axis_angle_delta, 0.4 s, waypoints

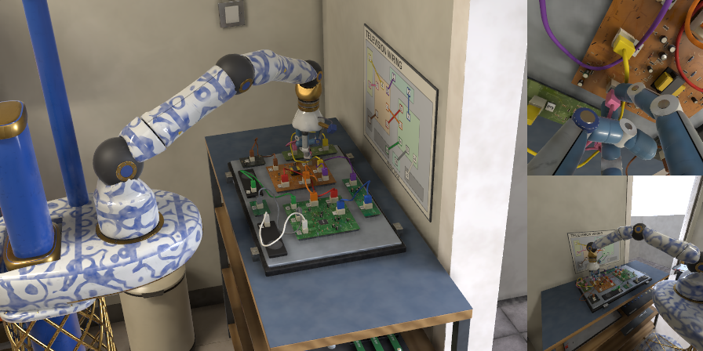R 580 325 69, -3 6 -100, -100 -3 3, 17, tips 0 28 102, 12 1 148, -9 -2 146. Base. Camera 122 -1495 1053, 15 86 -49, 98 -21 -6

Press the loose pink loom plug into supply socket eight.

position: -0.1 0.0 -0.2; rotation: -0.28 -0.96 0.02 2.1; gripper: 0.2; thumb: 0.0 0.0 0.0; index: -1.2 0.0 -0.4; middle: 1.0 0.1 -0.4
base: 0.0 0.0 0.0
